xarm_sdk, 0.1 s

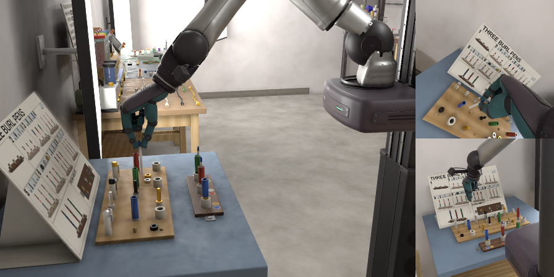R 639 162 195, 4 1 -100, 100 8 4, 0, tips 15 38 124, 16 55 126, 7 43 69, -10 41 62, -22 40 56. Base. Camera 542 1093 514, -6 -95 -32, -100 7 -1
arm.set_servo_cartesian([638.7, 162.3, 194.6, 177.6, -0.1, 94.4])
arm.set_gripper_position(0)
arm.move_thumb(14.8, 38.2, 124.3)
arm.move_index(16.2, 54.7, 125.7)
arm.move_middle(6.5, 43.2, 69.2)
arm.move_ring(-9.9, 41.1, 61.7)
arm.move_little(-21.8, 40.4, 55.6)
base.move(0.0, 0.0, 0.0)

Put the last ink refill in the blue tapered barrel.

arm.set_servo_cartesian([561.7, 145.1, 201.0, 178.0, 0.0, 94.5])
arm.move_thumb(15.1, 43.7, 122.7)
arm.move_index(17.0, 49.3, 124.0)
arm.move_middle(6.5, 43.2, 69.0)
arm.move_ring(-9.9, 41.3, 61.6)
arm.move_little(-21.5, 40.4, 55.6)
base.move(-0.1, 0.0, 0.0)
